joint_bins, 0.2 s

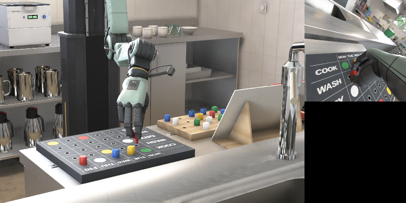R joints 18 11 91 -20 -70 33, 606 -226 47, 0 0 -100, 64 -77 1, 12, tips 20 42 148, 31 73 149, 8 73 149, -13 52 68. Torso joints 784. Camera 1855 -1032 511, -80 55 -24, 57 82 1

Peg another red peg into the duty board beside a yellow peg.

128 126 125 127 135 131 0 128 128 128 128 128 128 128 128 128 128 128 128 128
